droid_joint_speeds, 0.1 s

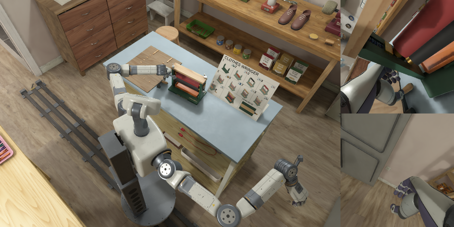R joints 121 79 -103 83 57 -97 79, 500 -650 1109, 10 1 -99, 15 -99 0, 25, tips 15 26 124, 21 66 125, 4 67 126, -13 68 122, -28 69 109. L joints 81 79 -90 105 47 -70 60, 530 510 906, -8 19 -98, -88 -47 -2, 26, tips 16 -28 123, 21 -68 125, 4 -70 125, -12 -73 122, -28 -74 109. Torso joints 658. Base. Camera -195 -617 2293, 33 48 -81, 82 -57 0

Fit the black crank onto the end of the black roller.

[0.01, 0.00, 0.00, 0.02, 0.00, -0.02, 0.01, 0.74, 0.000, 0.000, 0.000, 0.000, 0.000, 0.000, 0.000, 0.000, 0.000, 0.000, 0.000, 0.000, 0.000, 0.000, 0.000, 0.00, 0.01, 0.00, -0.01, 0.01, 0.02, -0.03, 0.64, 0.000, 0.000, 0.000, 0.000, 0.000, 0.000, 0.000, 0.000, 0.000, 0.000, 0.000, 0.000, 0.000, 0.000, 0.000, 0.000, 0.000, 0.000, 0.00]
